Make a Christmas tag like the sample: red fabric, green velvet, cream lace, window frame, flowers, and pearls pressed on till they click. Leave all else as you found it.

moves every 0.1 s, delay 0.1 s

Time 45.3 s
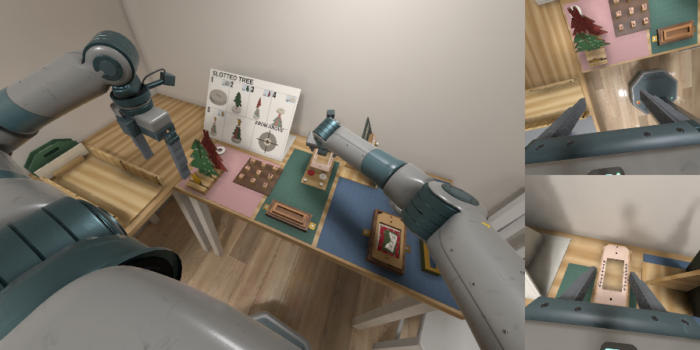C549 R564653417523580555592500461080e584587304 L436604351500600500586500450128e362566324

R500487441500501500500
R511490435499503500490
R521495432498504501500
R528497433498505501490e549505467
R531498433498505501500
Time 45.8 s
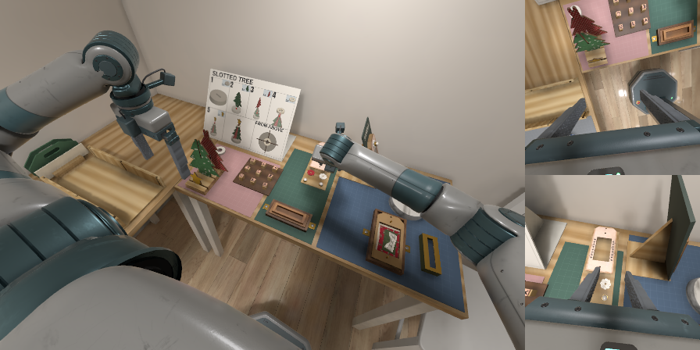C549 R567648391525580555591501458049e606590293 L436604351500600500586500449128e361566324

R532498434498505501490
R532499433497505501500
R532499433497505501490
R532499433497504501500e538501458
R532499434498504501490e537498456
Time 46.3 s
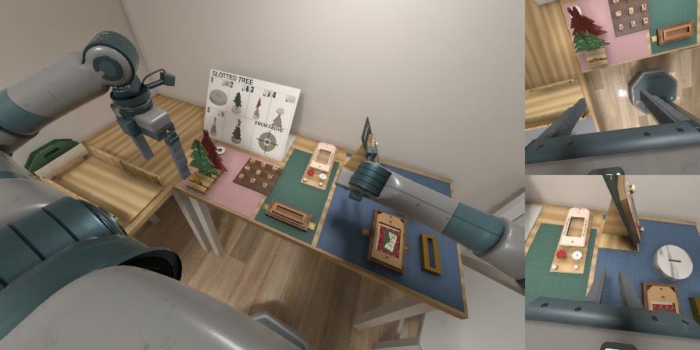C549 R580648363527582551588501452029e626593276 L436604351500600500586500449128e361566324

R532499434498505500500
R532499434498505500491
R531500436498505501500
R529501441498504501500
R523506451498503501500
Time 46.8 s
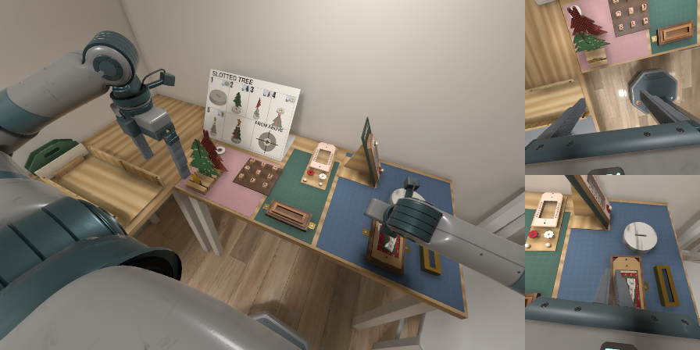C549 R595648332529583547584501446010e644592250 L436604351500600500586500449128e361567324

R517511462498502500500
R511515473e508502477
R507516481499501500503
R504511489
R502505494500500500496
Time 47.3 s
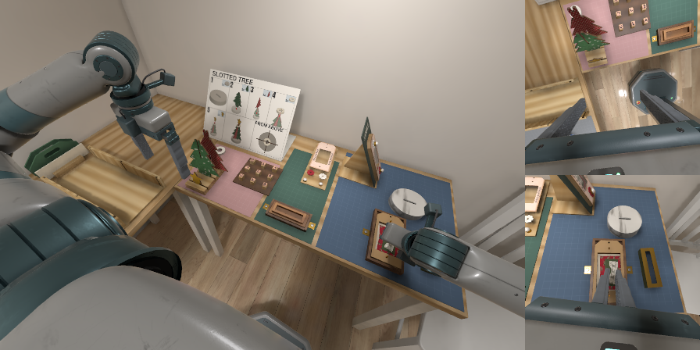C549 R600653321530584545583500444013e648593240 L436604351500600500586500450128e361566324

hold
hold
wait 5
R503503505500501500505
R505507511500502500504
R506511514500503500500
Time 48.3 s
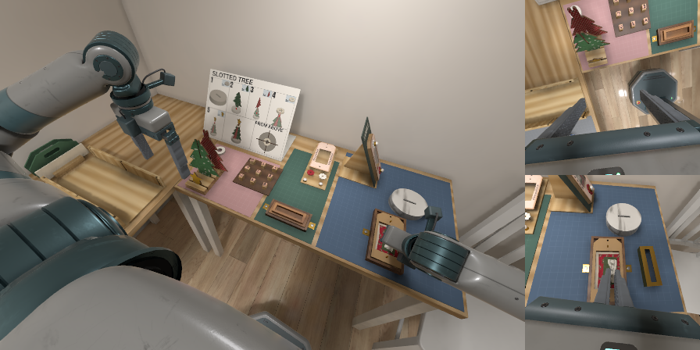C549 R601654321530584545583500444013e648594239 L436604351500600500586500449128e361566325

R505511512500503500500
R504511507
R502509503
R501506500
hold
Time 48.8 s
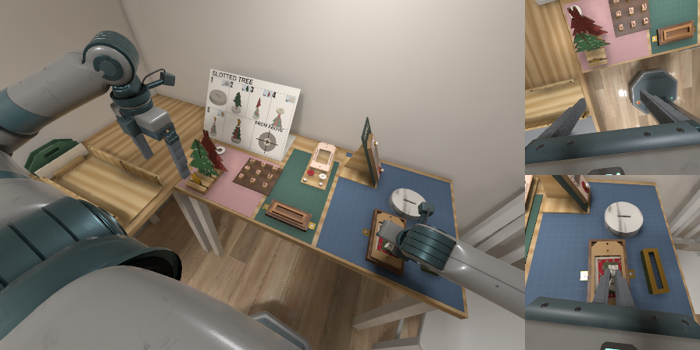C549 R603659325532584544581500441012e646596241 L436604351500600500586500450128e361566324

hold
hold
hold
R500499499501500500488
hold
hold
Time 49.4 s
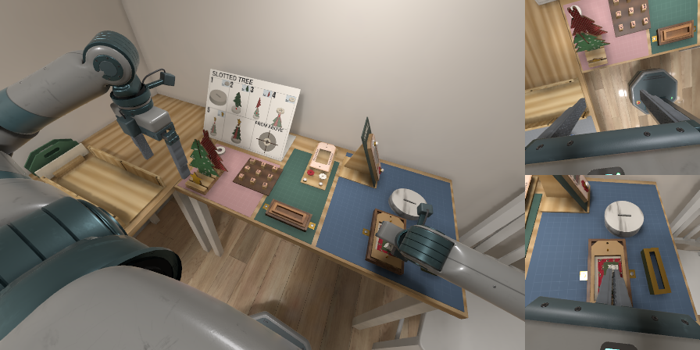C549 R603660326532584544581500441001e646597241 L436604351500600500586500450128e361566324

R500499498500500500500
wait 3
R499496500500498500500
R497494501500495500500
R494494502500491500500
R491496503500488500500
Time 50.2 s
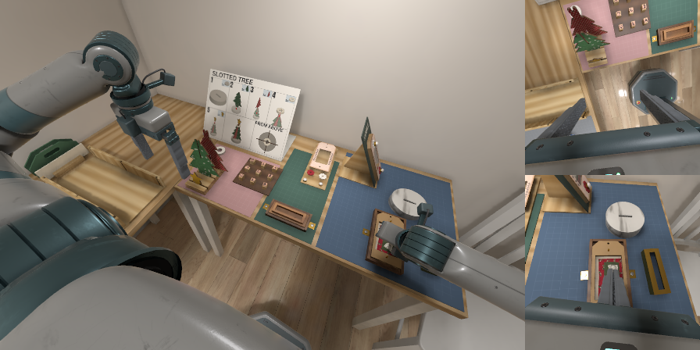C549 R602659326531584545582500443001e646596241 L436604351500600500586500450128e361566324

R493498502500490500500
hold
hold
hold
hold
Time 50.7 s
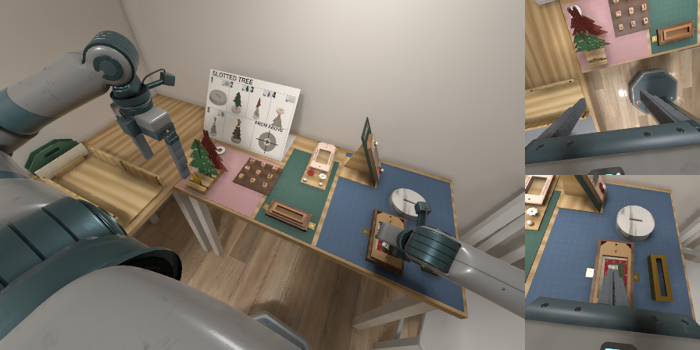C549 R600658327525584548588500453001e647594240 L436604351500600500586500450128e361566324

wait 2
R502502498e502497499
R503505497
R504505496
R504505496
R505504496
R504503497
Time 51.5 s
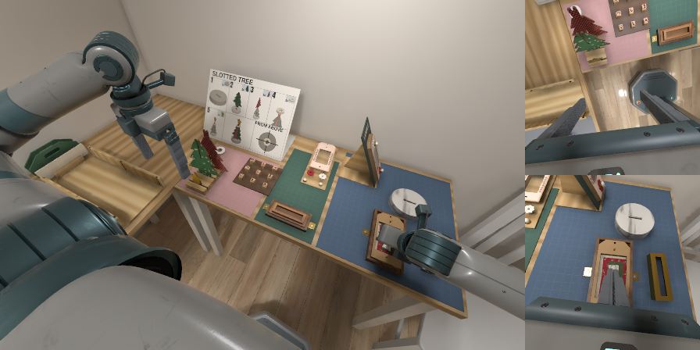C549 R601660326526584548588500453001e648594239 L436604351500600500586500449128e361566324

R502502498
R500502499
R499502500
R498502501
hold
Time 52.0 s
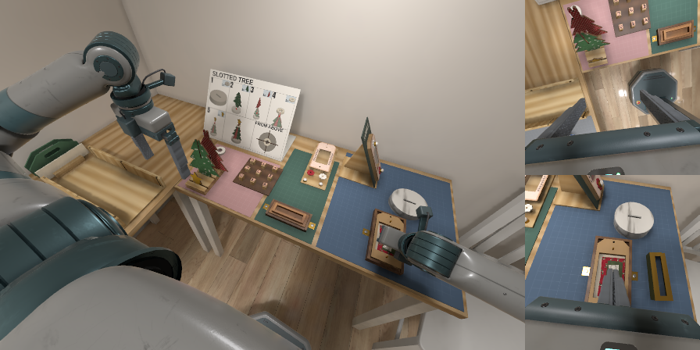C549 R602661326526584548588500453001e648595238 L436604351500600500586500449128e361566325

R498502500
hold
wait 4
R498502500
R497501500500500501511
R496501501
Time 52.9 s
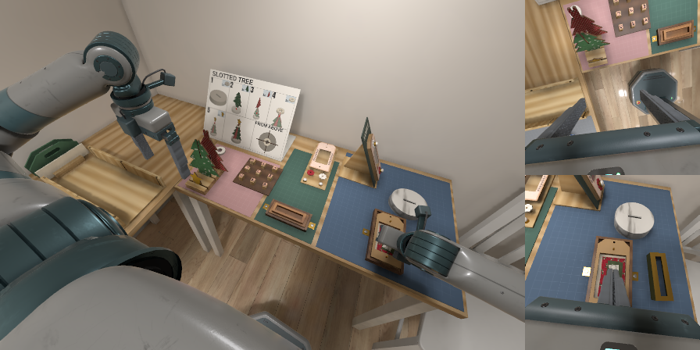C549 R601661326526584548588500453001e648595239 L436604351500600500586500450128e361566325

R497501501
R496501500
R496501500
hold
hold
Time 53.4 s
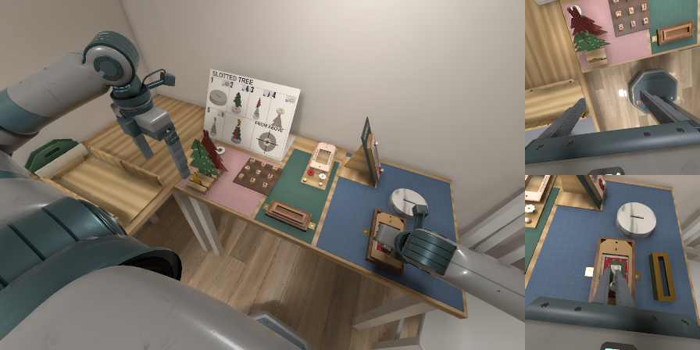C549 R600661327526584548588500453013e647595240 L436604351500600500586500450128e361566325

hold
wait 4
R500496499
R502492500500500500495
R506491504
R510494507
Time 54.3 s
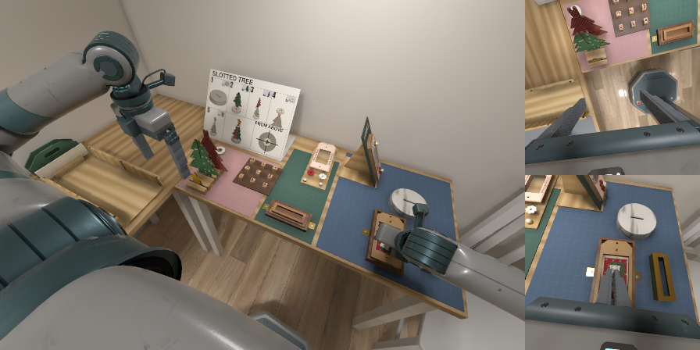C549 R600659327526584548588500453005e647595240 L436604351500600500586500450128e361566324

R509500507
R506505504
R502507501
R501507499
hold
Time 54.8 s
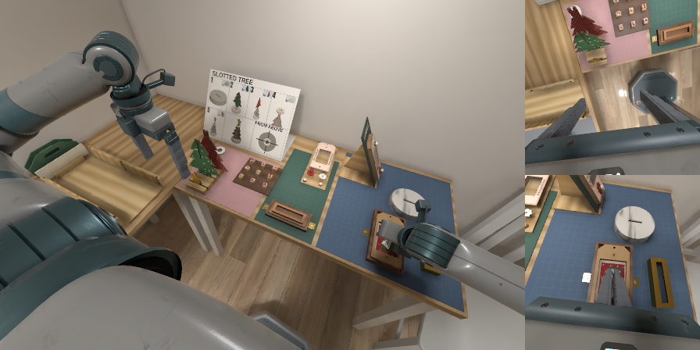C549 R602660330526584548588500453005e647594240 L436604351500600500586500450128e361566324

R500502498500500500497
hold
R500502499500500501505
hold
hold
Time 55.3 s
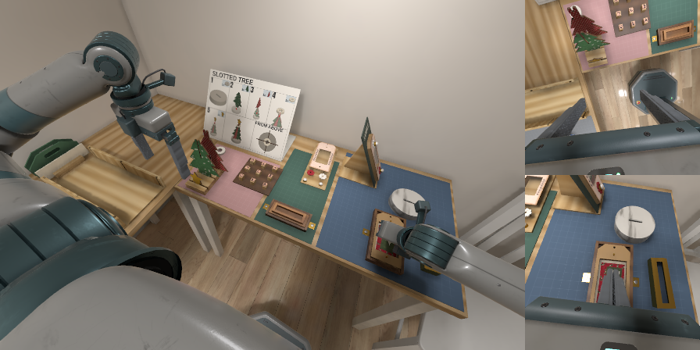C549 R603661330526584548588500453003e647595240 L436604351500600500586500449128e361566325

R500502498
hold
hold
R499502499500500500509
R498502499
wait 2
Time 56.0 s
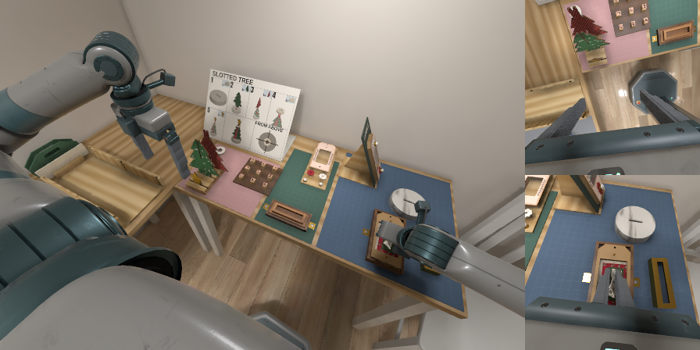C549 R602661330526583549588500453012e647595240 L436604351500600500586500450128e361566325

hold
hold
hold
R499501499
Re501496503
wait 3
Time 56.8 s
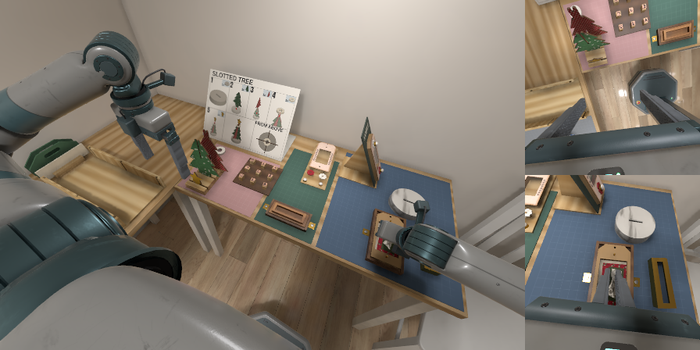C549 R602661330526583549588500453012e647594241 L436604351500600500586500450128e361566325

R500495498
R500489498499498500500
R501487498500491500500
R501489498500483500503
R501493497500475500500
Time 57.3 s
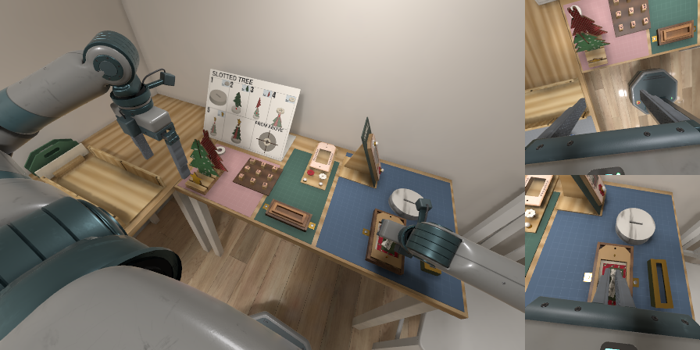C549 R602658330524584549590500456012e648592240 L436604351500600500586500450128e361566324

R500495496500471501500
R500496496500469501500
R501496495500469501500e514471477
R501497495500468500500
R501497494499468500503
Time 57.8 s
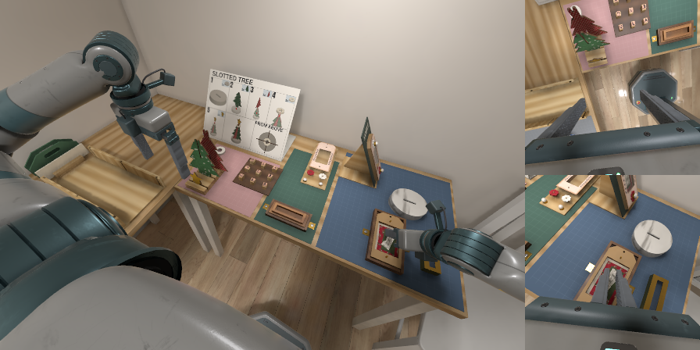C549 R602656329502584554600500497015e655582229 L436603351500600500586500449128e361566325

R500497494499468500500
R501496493500469500500
R501496493500469501500
R502496492500469501500e504474504
R502496493500468500500
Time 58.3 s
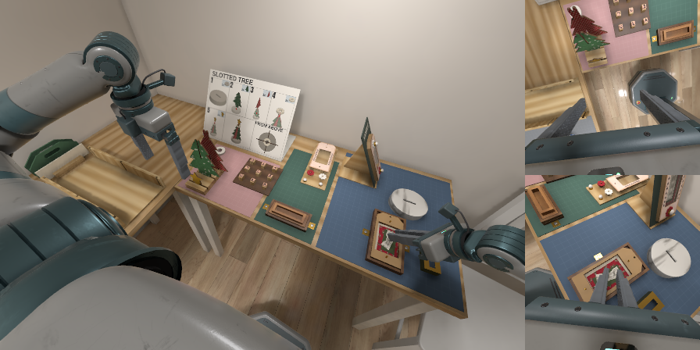C549 R602655326477585548590499544018e659571224 L436604351500600500586500450128e361567325

R502496493500469500500
R501496493500472500500
R500497493499478500500
R500497495500486500500
hold
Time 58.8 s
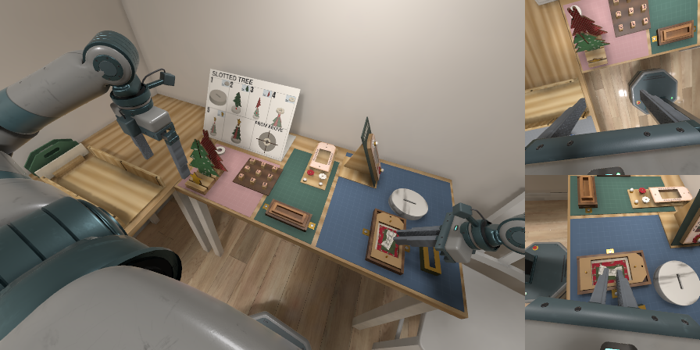C549 R603654324459585534563500578018e659565227 L436603351500600500586500450128e361566324

hold
hold
hold
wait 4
R495503502500502500491
R490507505500503500482
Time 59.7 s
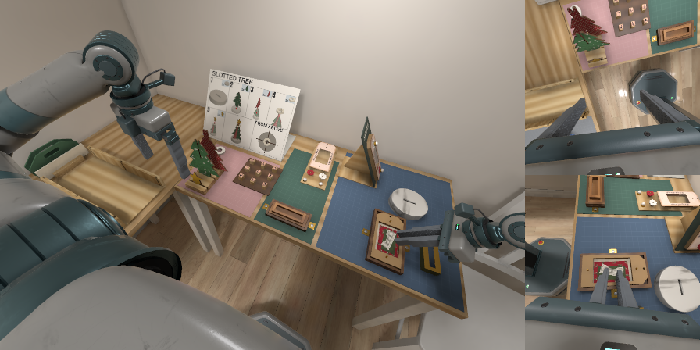C549 R603653323457585531559500581018e659565227 L436603351500600500586500450128e361566325

R488511507500504500500
R489511507500503500500
R493511504
R497509501500499500500
R500507499500493500500
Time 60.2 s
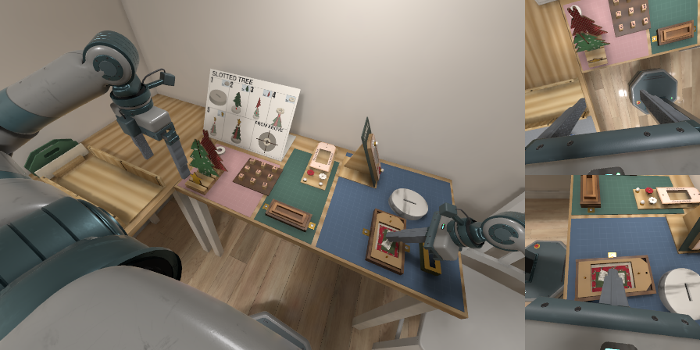C549 R599659326458585533562500579000e658568232 L436603351500600500586500450128e361566324

R501504497500487500500
R500503497500485500500
R500503497500486500500e497503510
R500503498499491498500
R500502499497496494500
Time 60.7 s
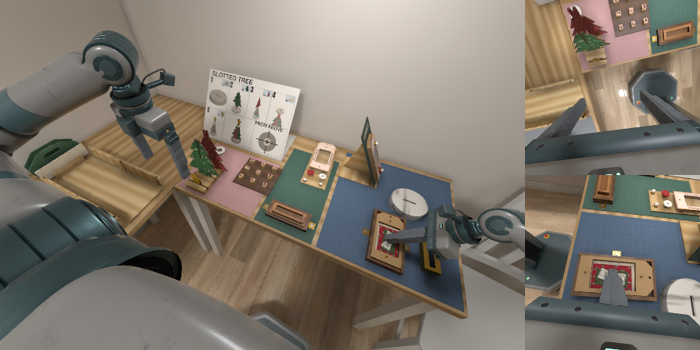C549 R599660325453585525547500588000e657570234 L436603351500600500586500449128e361566324

R500503499495499489500
R499503499493500485500
R499503499491500483500
R500503499491500483500
R500503499491500482500
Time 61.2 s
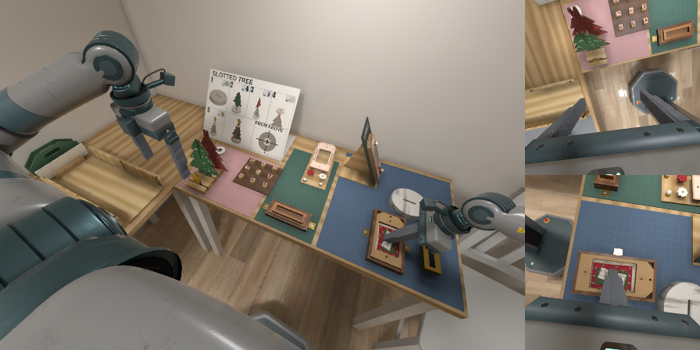C549 R599661326469594516545500589000e655564244 L436603351500600500586500450128e361566325

R500503499491500482500
R500503499492500483500
R501502499493501485500e482488536
R501502499495501490500
R501501499
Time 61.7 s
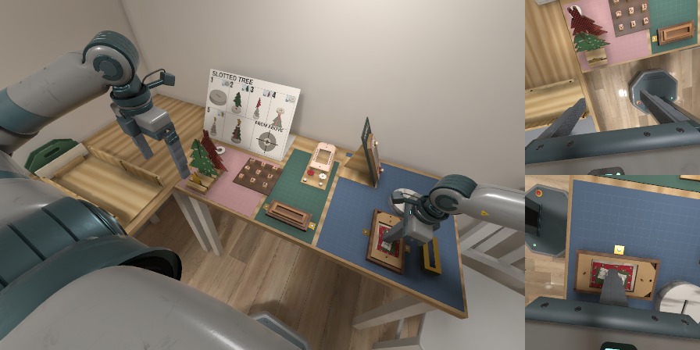C549 R599662326494600503545500589000e648557261 L436604351500600500586500450128e361567324

hold
hold
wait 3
R500501499
R499502500
R498502501500499500500
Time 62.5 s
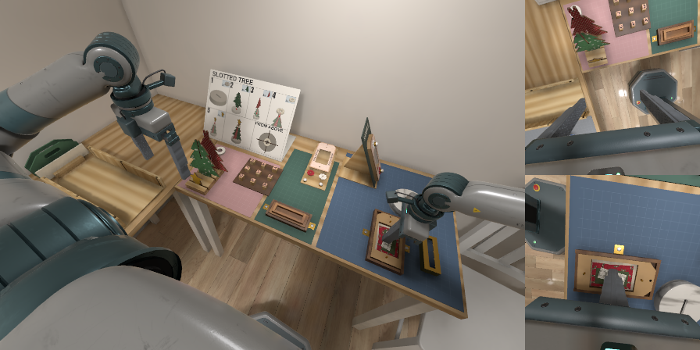C549 R599662326495600502545500589000e647557262 L436604351500600500586500449128e361567324

R497502502
hold
hold
R500501499501500501500
R500499499501500501510
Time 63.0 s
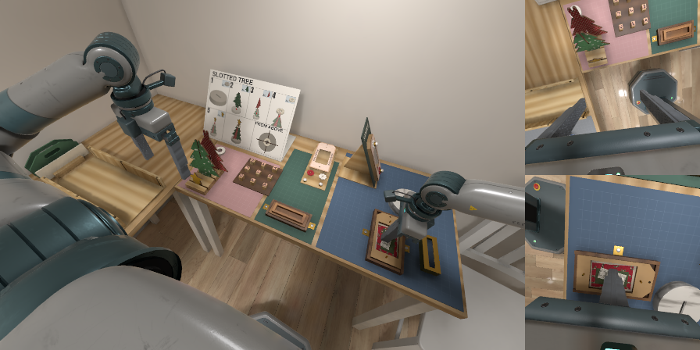C549 R599662326496600502544500590000e646557264 L436604351500600500586500450128e361567324

R501495499502501503507
R501490499504503505521
R503485499507507510500
R504483499510511514537
R505481499511514517500
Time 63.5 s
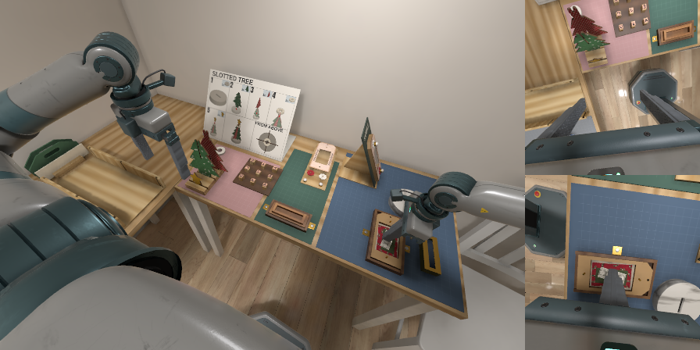C549 R599660326490599506547499588000e649556258 L436604351500600500586500450128e361567324

R506482499512514518530
R506483500511512516500
R504487500509509513500
R502492500505506507500
hold
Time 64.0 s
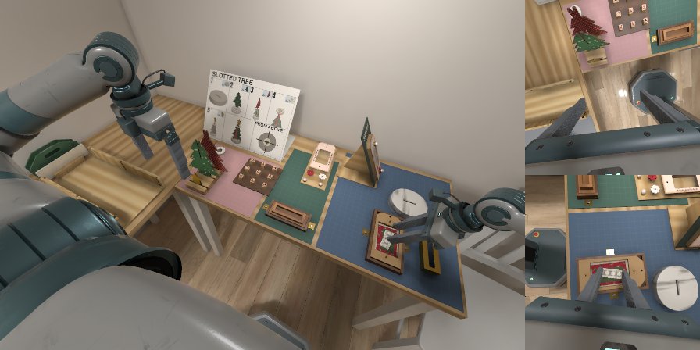C549 R601653327470592525563499577045e657560239 L436604351500600500586500450128e361567324

hold
hold
hold
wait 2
R494495504501503501503
R488490512501507501507e497496512
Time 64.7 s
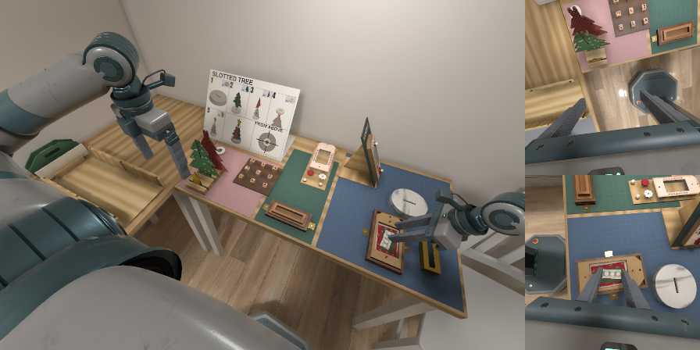C549 R601652327468591528565500576045e657560236 L436604351500600500586500450128e361567324

R479487523502512501500e494494522
R474488532503517500507
R470491538504522501500
R468493542505527501506
R466496546506530501500
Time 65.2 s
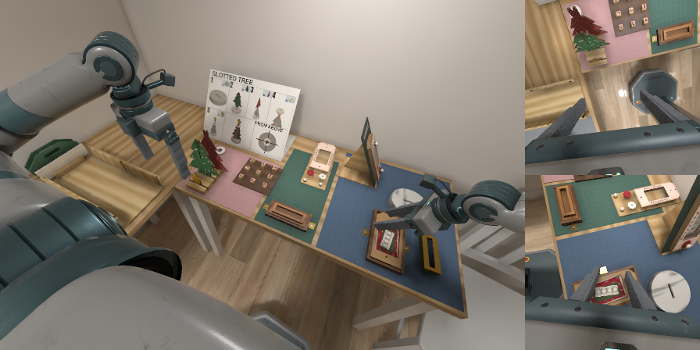C549 R593648337474589536579499561059e655559246 L436604351500600500586500450128e361566324

R464497550507531501507
R463498553507531501500e464530555
R462499555506531501507e457528559
R462499555506531501500e450527560
R463499554506531501507e443527559
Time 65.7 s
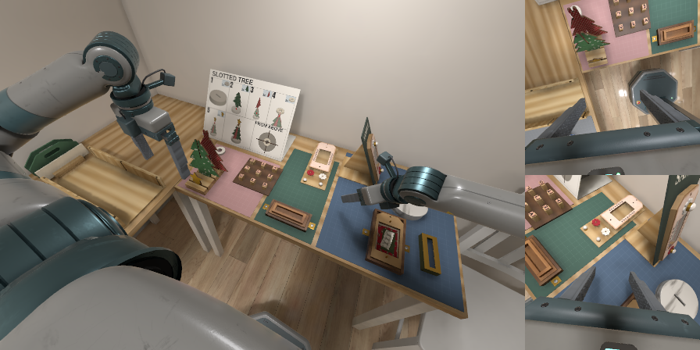C549 R577647360493586551598497520079e641570268 L436604351500600500586500450128e361566324

R466499551506532501500e439525555
R470500549506531501505e437521550
R476501548506528501500
R481503549505523500500
R489505552503514500500
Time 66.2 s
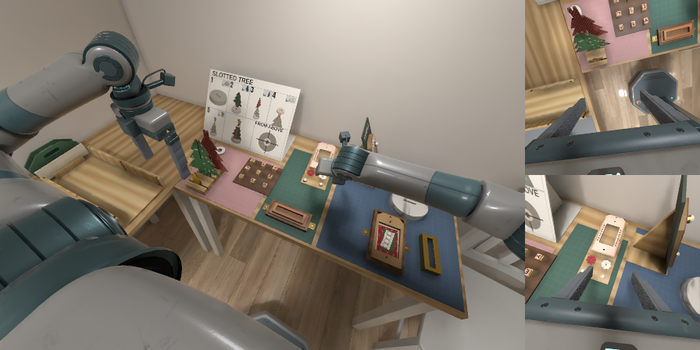C549 R562647383516581556596499473091e616579291 L436604351500600500586500450128e361566324

R496508556502507500504
R505510556
R511511553
R514509544
R514507535
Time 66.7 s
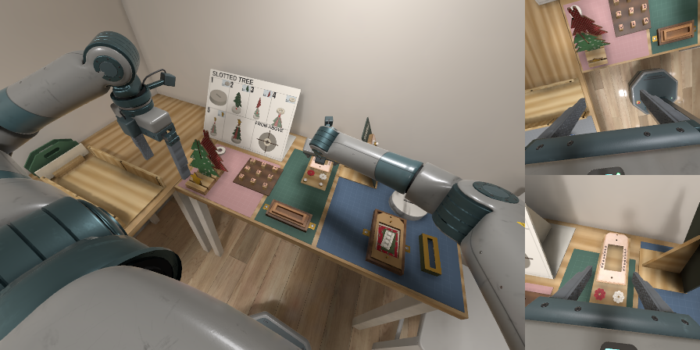C549 R560651408523580555592500461095e594582302 L436604351500600500586500450128e361566324

R513505527
R512505520
R509503512
hold
hold
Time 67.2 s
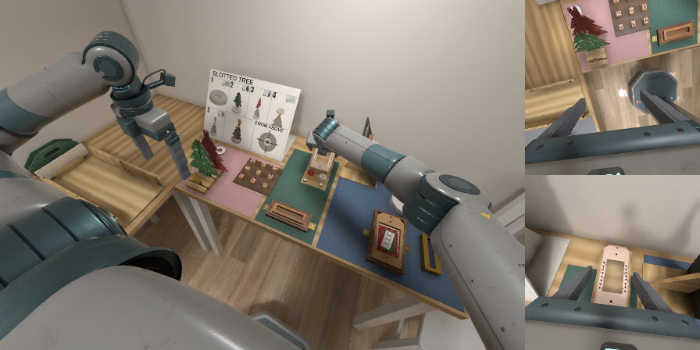C549 R565654420523580555592500461095e583582306 L436604351500600500586500450128e362566324

hold
hold
hold
R504504502
R507509505
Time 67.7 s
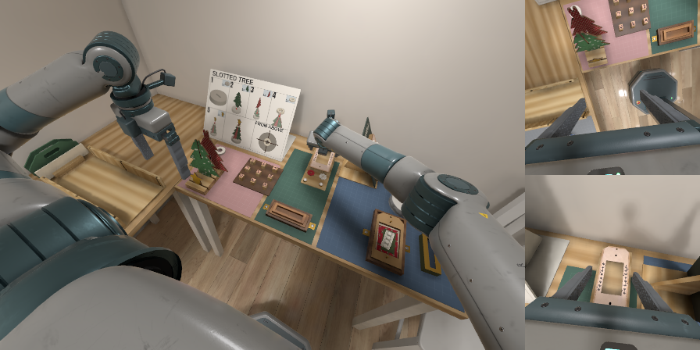C549 R565654421523580556592500461095e583582306 L436604351500600500586500449128e361566324

R508512507
R507512506
R505511503
R503510500
R501506498
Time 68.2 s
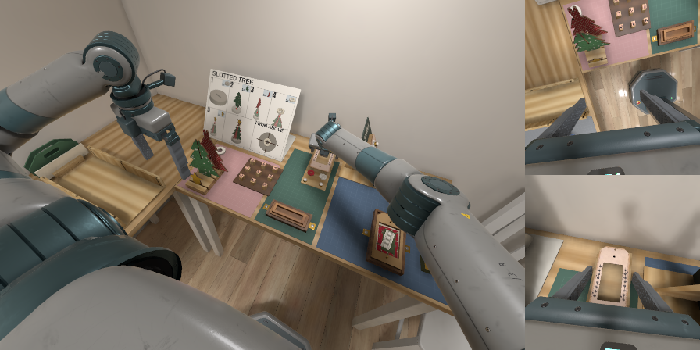C549 R569660424523580555592500461095e577584307 L436604351500600500586500450128e362566324

R500502498
hold
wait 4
R500498497
hold
hold
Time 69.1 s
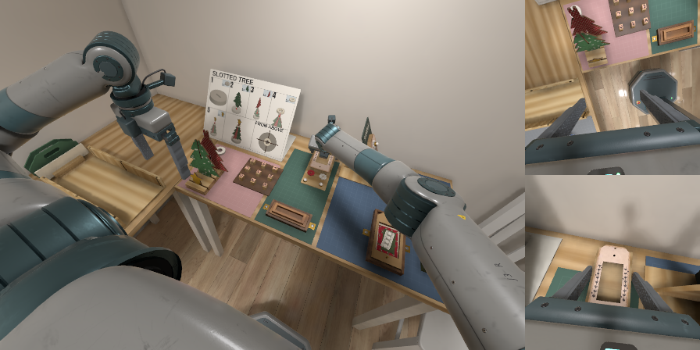C549 R568662424523580556592500461095e576585307 L436604351500600500586500450128e361566324

hold
R500498498500501500484
hold
hold
hold
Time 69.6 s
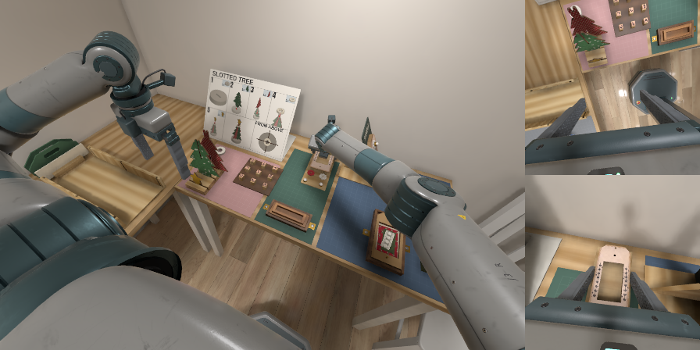C549 R568661424524580555592500460083e576585307 L436604351500600500586500450128e361566324

hold
R501499498500500500495
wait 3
R500494498
R500489498
R499481497
R497477494
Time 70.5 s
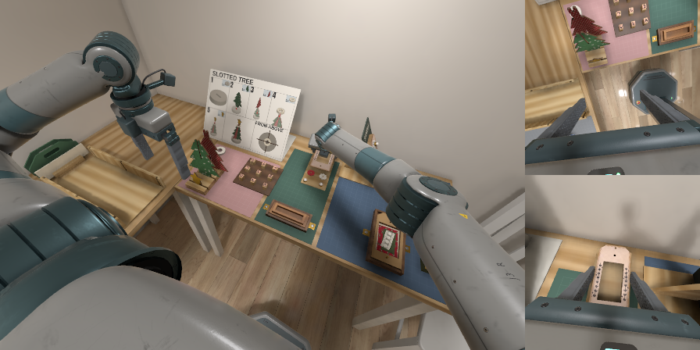C549 R569660424524580555592500460083e576585307 L436604351500600500586500450128e361566324

R491477482
R486481468
R481487452
R478491443e540500485
R476493437e536502484
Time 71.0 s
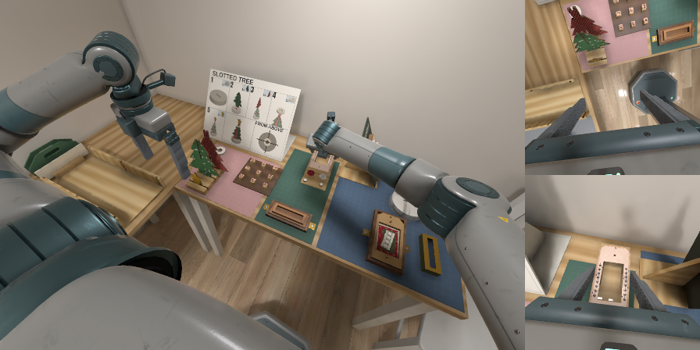C549 R562651409524579556592500460083e594582302 L436604351500600500586500449128e361566324

R475494435e529502486
R478495432499500500500
R485495431
R497496431
R510497434499501500500
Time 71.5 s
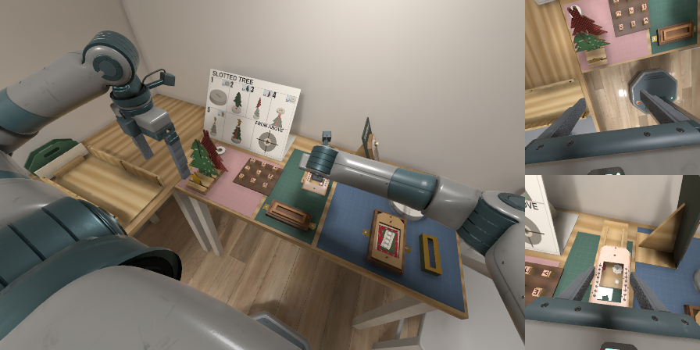C549 R554649383524579556592501461083e605583296 L436604351500600500586500450128e362566324

R523498438e538502473
R533499443e540500469
R539499446499502500500e542498465
R542500448e542498461
R542500448e541498458
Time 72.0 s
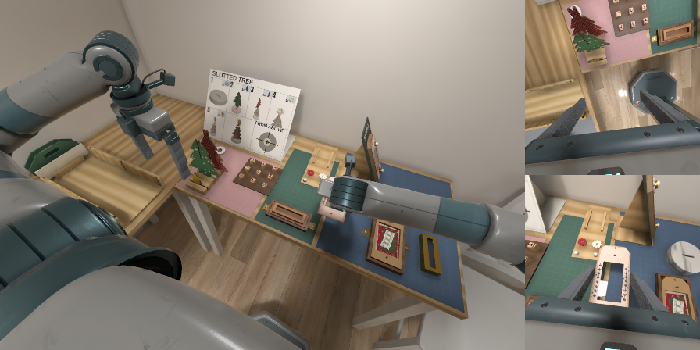C549 R567648355524580556591501459083e626584280 L436604351500600500586500449128e361566324

R543500448e540497455
R542499448499501500500e539496452
R543499449500502500500e537493450
R542499449
R541500450
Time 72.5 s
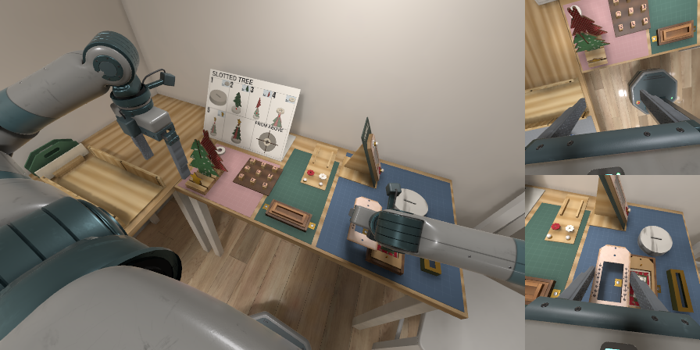C549 R586648333525580555591501458083e644582258 L436604351500600500586500449128e361567324

R536503455499501500500
R530507463e519496456
R519513476e510501472
R510518488e503506485
R503515496
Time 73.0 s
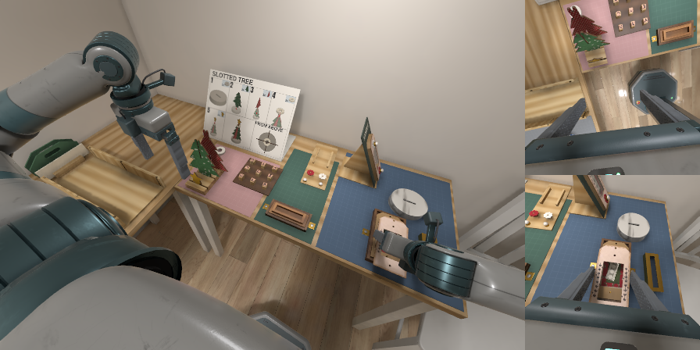C549 R597651320525580554590501457083e652581242 L436604351500600500586500450128e361567325

R501508499
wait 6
R500499499
hold
hold
hold
hold
R500500500
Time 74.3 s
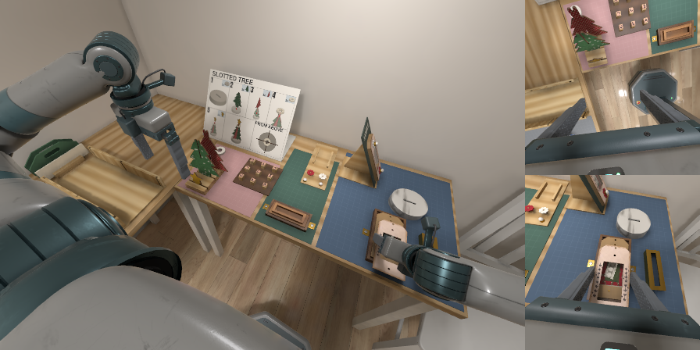C549 R598654319526580554590500457083e652583240 L436604351500600500586500450128e361566324

hold
hold
hold
R503500504
R505501511
R508502517
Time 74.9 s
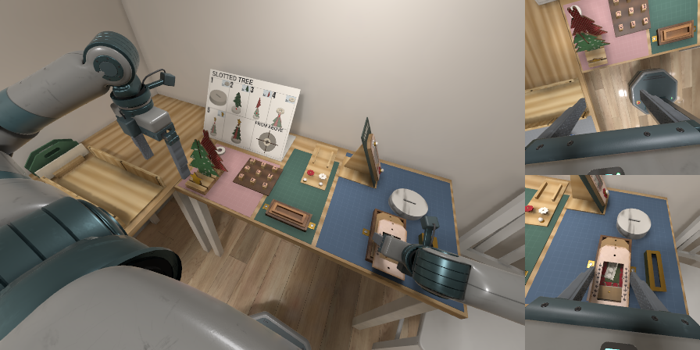C549 R598655321526580554590500457083e652583240 L436604351500600500586500450128e361566325

R509502519
R509502518e498495509
R507501515
R505500509
hold
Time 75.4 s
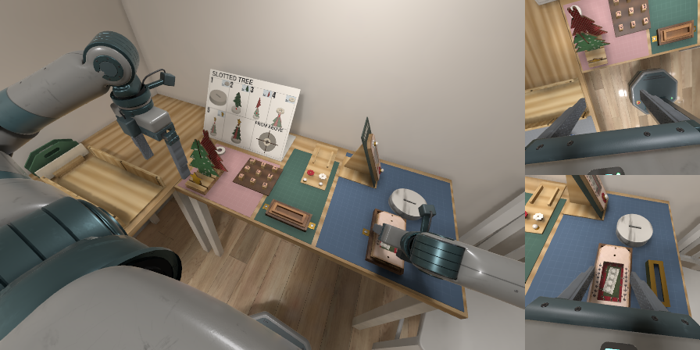C549 R602656329526580554590500457083e651582243 L436604351500600500586500450128e361566324

hold
hold
R500500499
R500502499
R500505499
R500506499
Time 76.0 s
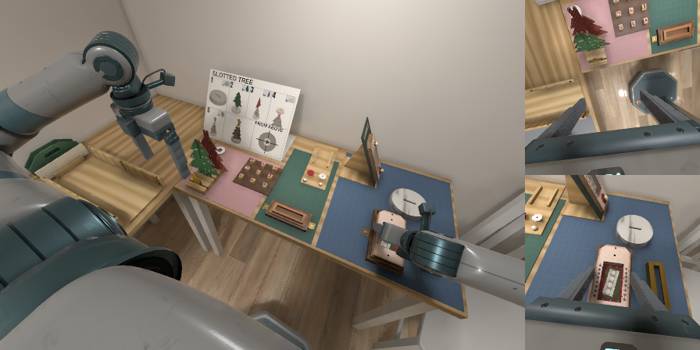C549 R602656329526580554590500457083e651582244 L436604351500600500586500449128e361566324

R500506499
R500506499
R500506499
hold
R500499499
